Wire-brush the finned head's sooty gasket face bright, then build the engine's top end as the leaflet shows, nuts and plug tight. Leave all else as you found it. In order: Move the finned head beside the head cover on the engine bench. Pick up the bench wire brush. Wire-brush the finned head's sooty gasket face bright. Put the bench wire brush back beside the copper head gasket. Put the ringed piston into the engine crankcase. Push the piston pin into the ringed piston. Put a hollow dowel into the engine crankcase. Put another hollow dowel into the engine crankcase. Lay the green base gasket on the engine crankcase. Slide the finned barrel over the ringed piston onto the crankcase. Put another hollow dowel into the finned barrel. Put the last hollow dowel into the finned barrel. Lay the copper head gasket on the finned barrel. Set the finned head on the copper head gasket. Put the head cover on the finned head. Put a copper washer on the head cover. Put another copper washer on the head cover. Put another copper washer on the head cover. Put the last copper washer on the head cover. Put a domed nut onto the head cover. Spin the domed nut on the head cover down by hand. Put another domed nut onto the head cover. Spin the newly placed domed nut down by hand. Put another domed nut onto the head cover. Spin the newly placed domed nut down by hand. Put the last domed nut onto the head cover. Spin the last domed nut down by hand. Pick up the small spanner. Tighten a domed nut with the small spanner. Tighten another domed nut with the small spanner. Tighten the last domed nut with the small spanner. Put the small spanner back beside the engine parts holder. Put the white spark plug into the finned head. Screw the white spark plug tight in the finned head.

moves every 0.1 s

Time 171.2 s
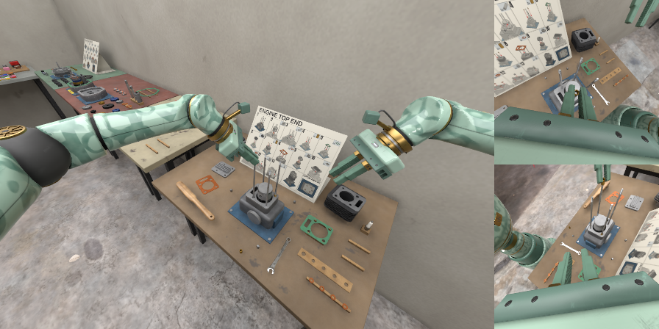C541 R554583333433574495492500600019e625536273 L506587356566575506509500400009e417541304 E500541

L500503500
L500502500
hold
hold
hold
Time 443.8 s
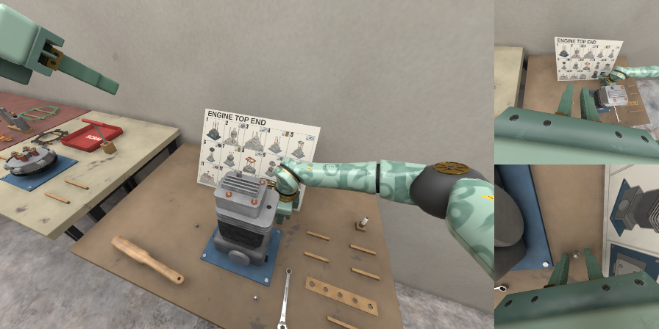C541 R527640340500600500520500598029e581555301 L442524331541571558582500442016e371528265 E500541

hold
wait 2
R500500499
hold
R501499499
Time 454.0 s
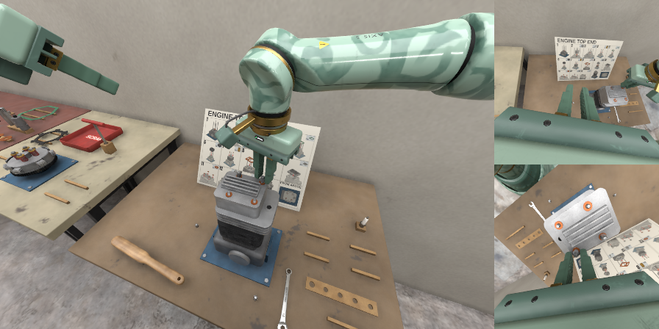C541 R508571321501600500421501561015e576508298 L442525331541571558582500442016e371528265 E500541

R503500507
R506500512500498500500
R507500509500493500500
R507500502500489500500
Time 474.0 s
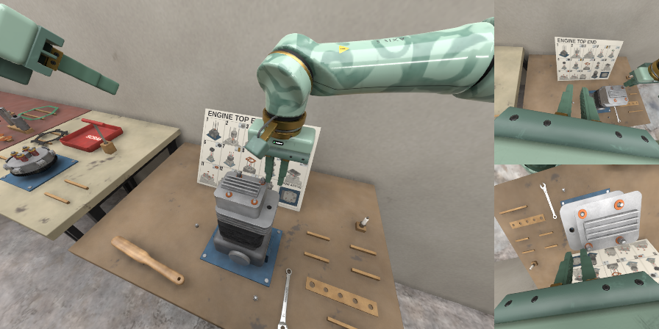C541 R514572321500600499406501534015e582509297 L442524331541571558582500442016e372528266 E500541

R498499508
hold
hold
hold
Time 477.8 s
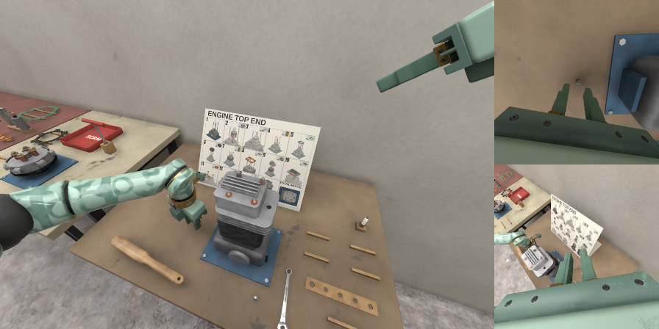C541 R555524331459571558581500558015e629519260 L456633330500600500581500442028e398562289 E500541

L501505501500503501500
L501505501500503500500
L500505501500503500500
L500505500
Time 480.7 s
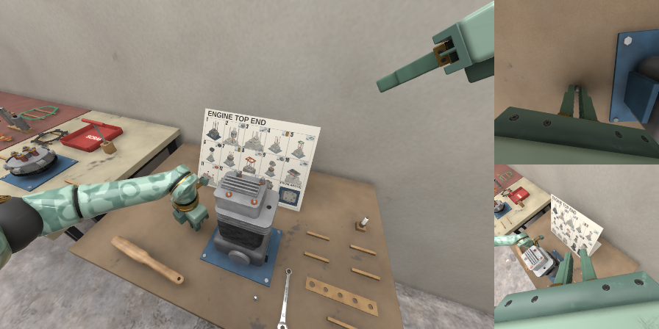C541 R555524331459571558581500558015e629519260 L457638331499600500579500438011e400565290 E500541

L500485499
L501474498499499498500
L504465496497497496500
L509455490495494492500
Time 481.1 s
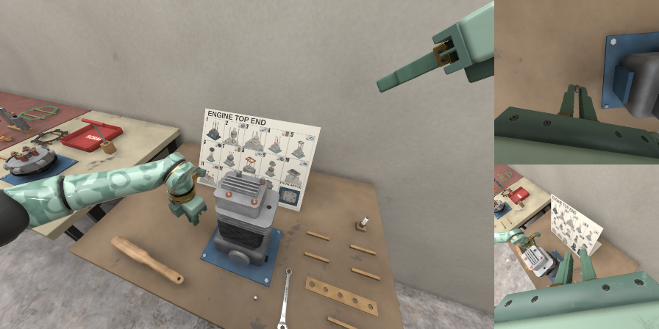C541 R555524331459571558581500558015e629519260 L458626330504600497580496441011e398560290 E500541

L513446484494492490500
L514443478493491491500
L513443475493490493500
L512445472495490497500
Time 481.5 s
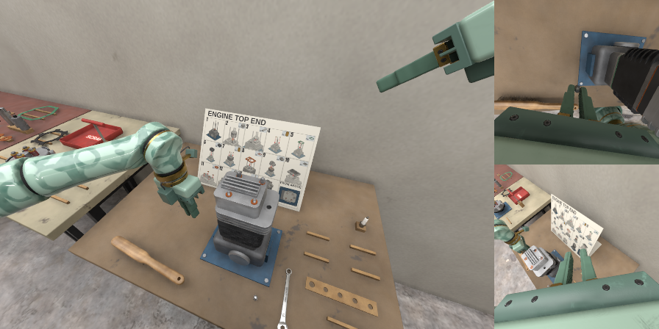C541 R555524331459571558581500558015e629519260 L463603321516598491587481453011e393552288 E500541

L510446469497490501500
L511447468499490504500
L513449468500490507500
L519451473502488509500
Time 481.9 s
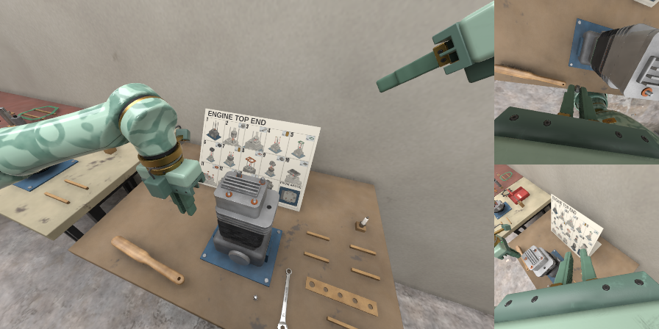C541 R555524331459571558581500558015e629519260 L468581308510599493594488467011e393542290 E500541

L526453479503487510500
L532462490503487508500
L534473501503488505500
L530484508502490503500
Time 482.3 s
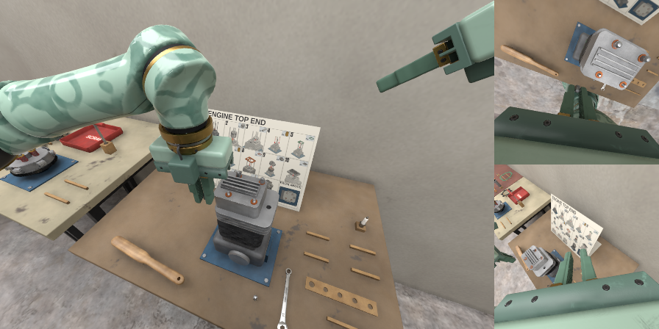C541 R555525331459571558581500558015e628519260 L481567306501600498599499484011e408530299 E500541

L524491510502493501500
L518495509501495500500
L513497506501497499500
L508498504501498499500
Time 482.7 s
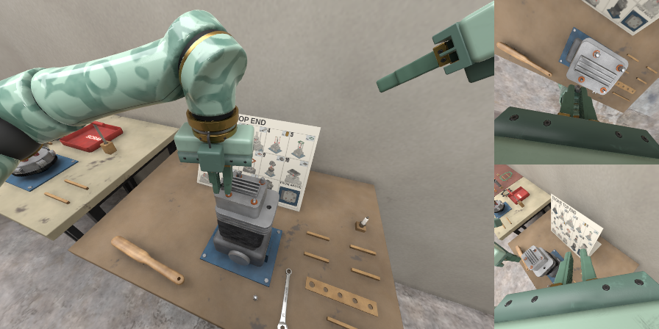C541 R555524331459571558581500558015e629519260 L488565309500600499600500491011e417527301 E500541

L504499503
L502499501
hold
hold
L500500500
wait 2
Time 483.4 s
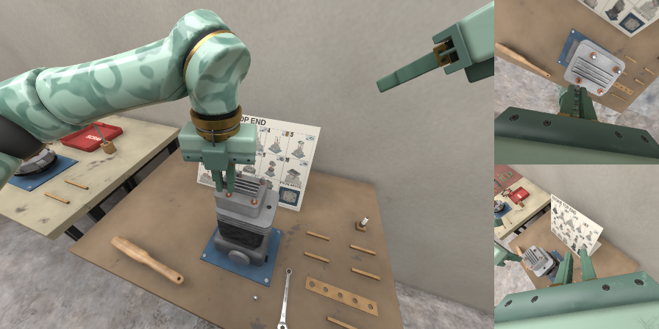C541 R555524331459571558581500558015e629519260 L489565310501600500600499491011e418527302 E500541

hold
L500500500
L500501500
L501503501
L501504501
L501503501
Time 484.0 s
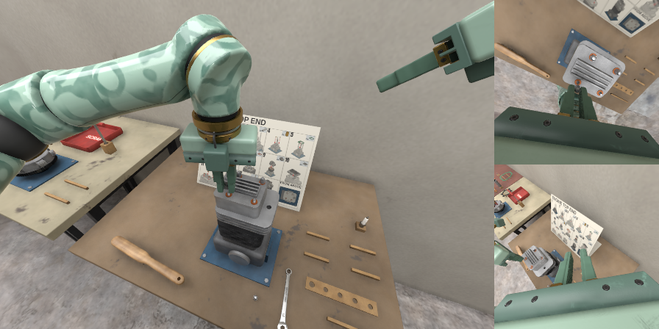C541 R555524331459571558581500558015e629519260 L489566310501600500600499491011e419528302 E500541

L500503500
L500504500
L500504501
L501503501
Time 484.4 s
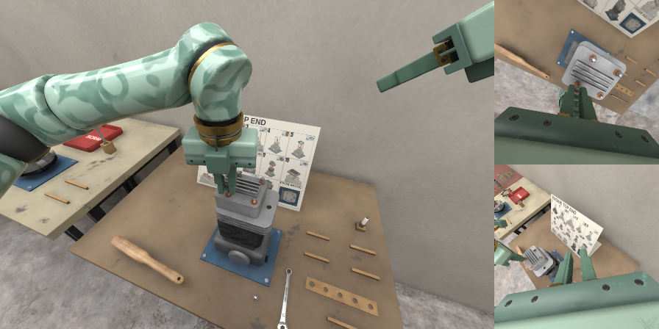C541 R555524331459571558581500558015e629519260 L489568311501600500600499491011e419529302 E500541

L501503500
L500503499
L499503499
L500502500500499500500
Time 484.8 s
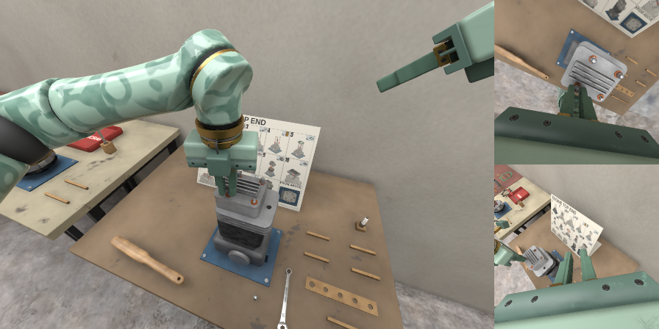C541 R555524331459571558581500558015e629519260 L490569311501600500600499491011e419530302 E500541

L500502500
L500502499
L500503499
L500504499
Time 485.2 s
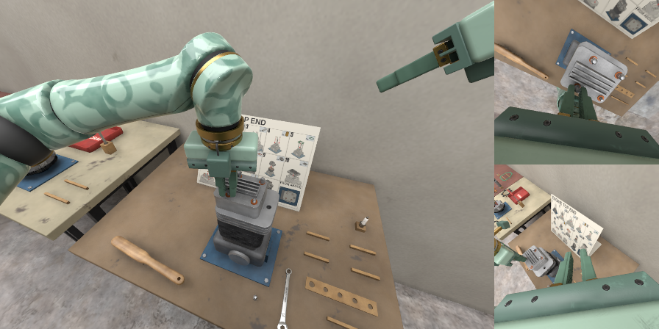C541 R555524331459571558581500558015e629519260 L490570311501600500600499492010e419530302 E500541

L500500500
hold
hold
L500499499
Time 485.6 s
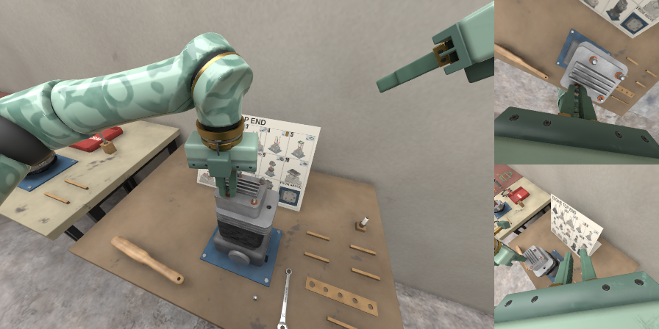C541 R555524331459571558581500558015e629519260 L490570311500600500600500492010e419530302 E500541

hold
hold
L499500500500502500500
L499501500500508500500
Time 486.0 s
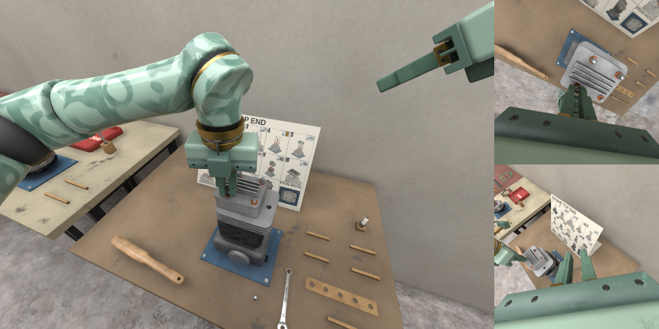C541 R555524331459571558581500558015e629519260 L490570311500600500600499491010e419530302 E500541

L499501499500513500500
L499501499500515500500
L499502500500516500500
L499503500500516500500
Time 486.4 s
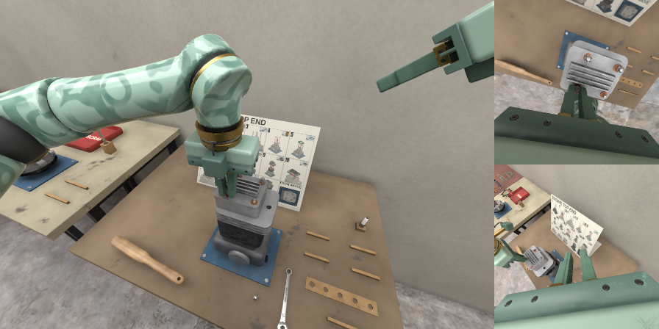C541 R555524331459571558581500558015e629519260 L489570311501600500596499471010e418529302 E500541

L499503500500516500500
L498503500500516500500
L498502500500516500500
L498502500500516501500
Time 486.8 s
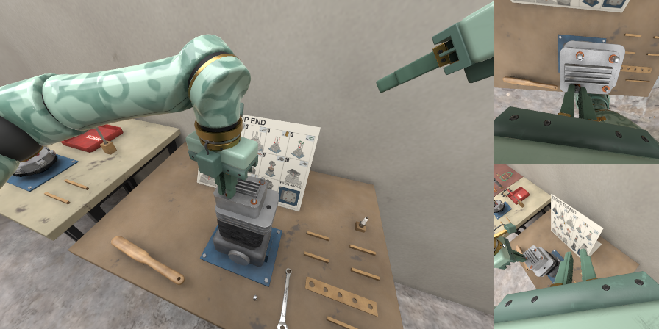C541 R555525331459571558581500558015e628519260 L489570311501600500586499449010e417527302 E500541

L498502500500514501500
hold
L499502500500502500500
hold
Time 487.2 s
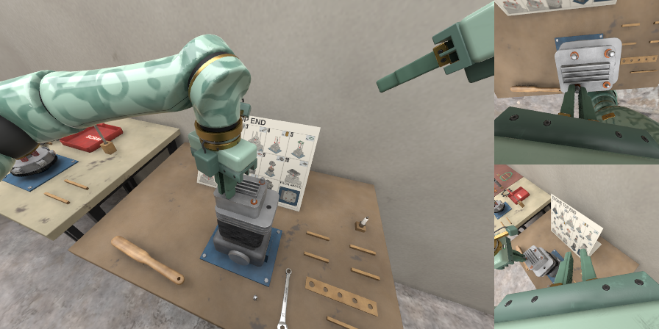C541 R555524331459571558581500558015e629519260 L489570311501600500579500438010e417526301 E500541

hold
hold
L499501500
L499500500
L499498500
hold
hold
L500499499500500500500
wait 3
L499499499500500500510
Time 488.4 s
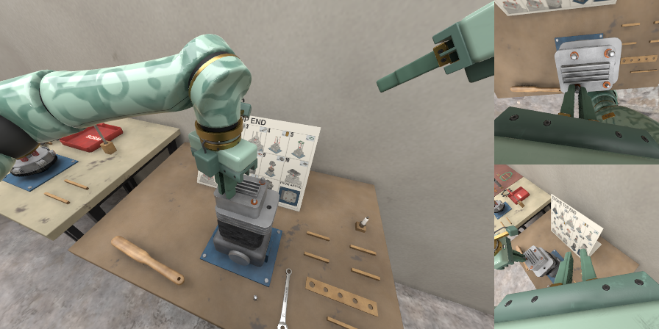C541 R555524331459571558581500558015e629519260 L489570311500600500579500438010e418526301 E500541

L499498500500500500506
L499498500
hold
hold
hold
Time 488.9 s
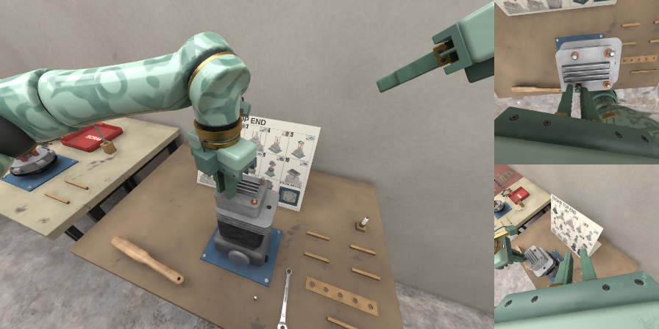C541 R555524331459571558581500558015e629519260 L489570311500600500579499438016e417525301 E500541

L499499498
L497499493
L495499488500499500500
L494500490500494500500
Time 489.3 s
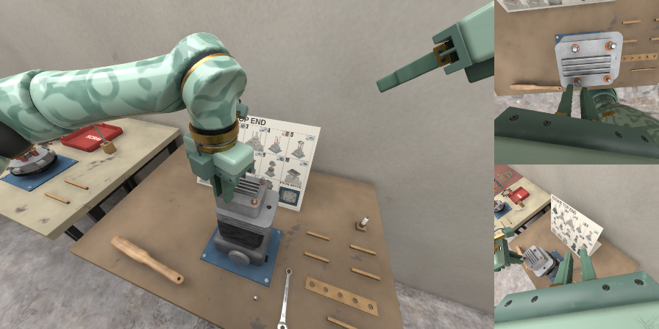C541 R555524331459571558581500558015e629519260 L487570308500600500580500440016e416526301 E500541

L494501497500488500500
L494501502500486500500
L494501502500486500500
L493500501500485500500
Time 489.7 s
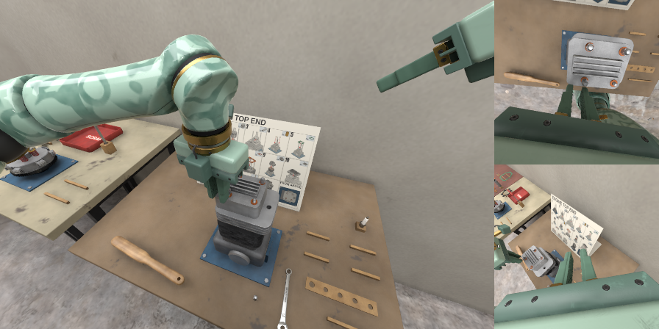C541 R555524331459571558581500558015e629519260 L485570308501600500589499454016e414527300 E500541

L494500501500486500500
L496500502500492500500
L500500504
L503500509
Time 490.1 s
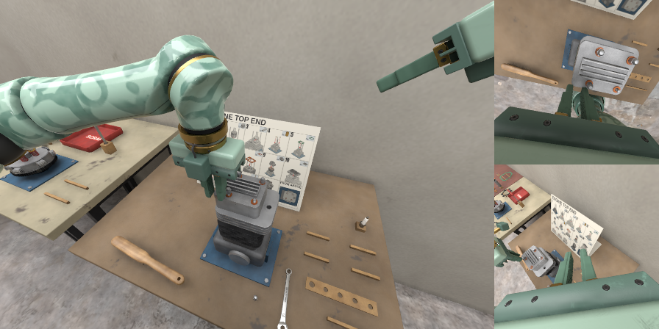C541 R555524331459571558581500558015e629519260 L484570310501600500594499466015e412528300 E500541

L505499513
L500499510501499500500
L497499505
L498500494501500500500
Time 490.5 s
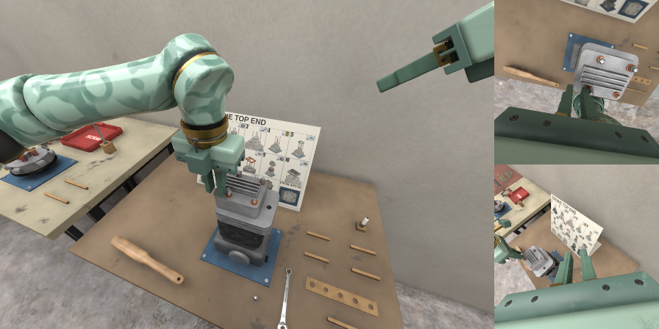C542 R555525331459571558581500558015e628519260 L483570312500600500594500467016e412527300 E500541

L501499489
L504499499
L505500510
L500500509
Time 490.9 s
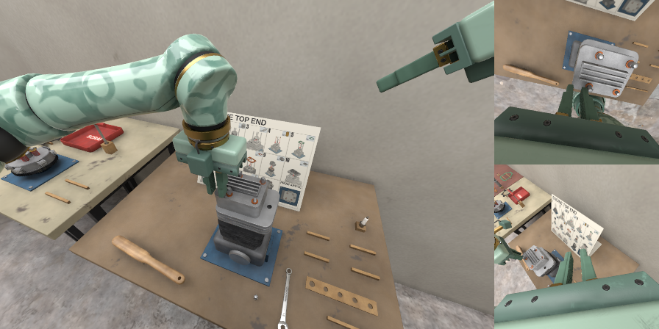C541 R555524331459571558581500558015e629519261 L484570312499600499594500466014e414527301 E500541

L497500503
L498500492
L501499490
L504500499
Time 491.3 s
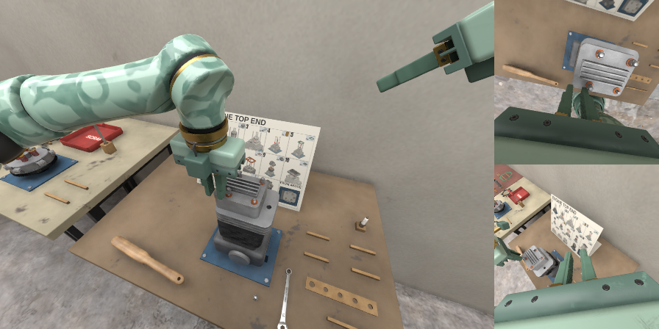C541 R555524331459571558581500558015e629519260 L484570311500600500594500466016e413527300 E500541

L505500510
L500500510
L497500505
L499500494
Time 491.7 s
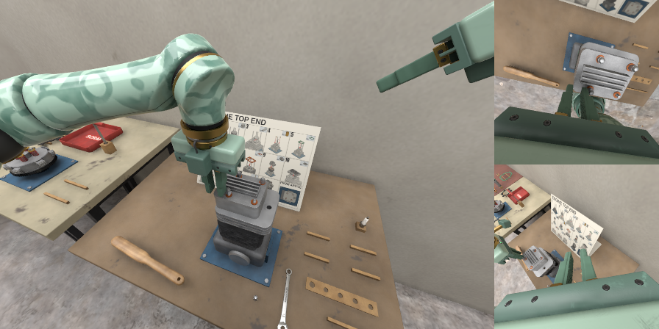C542 R555525331459571558581500558015e628519260 L483570312500600500594500466016e413527299 E500541

L501499490
L504499499
L505500510
L500500509
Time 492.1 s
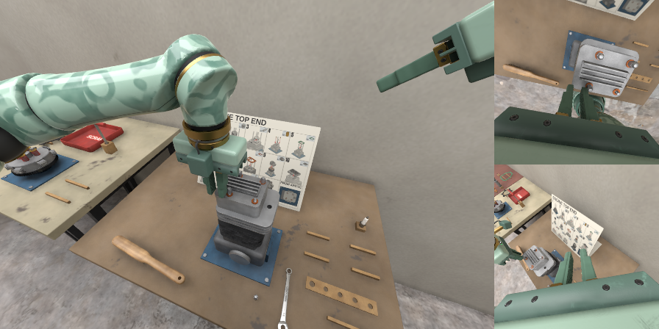C541 R555524331459571558581499558015e629519261 L484570312499600499594500466014e414527301 E500541

L497501504
L498500493
L501499490
L504499499
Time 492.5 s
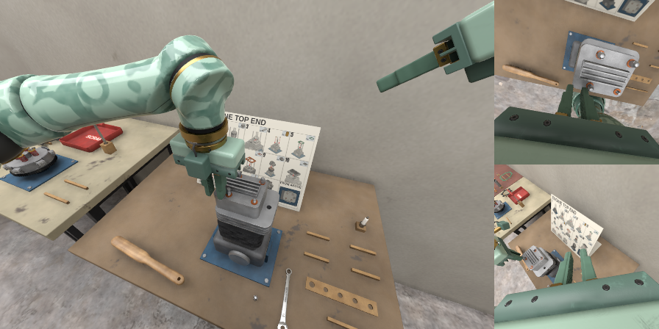C541 R555524331459571558581500558015e629519260 L484571310500600500594500466015e413527300 E500541

L506499509
L501499510
L497500504
L498500493
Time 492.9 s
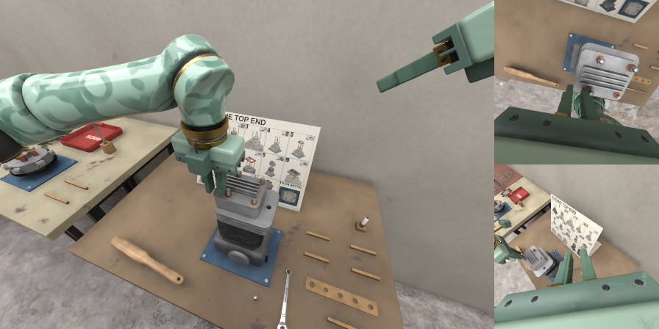C541 R555525331459571558581500558015e628519260 L483571312500600500594500466016e412527300 E500541

L501499490
L504499499
L506499509e507504503
L501500509e501503501
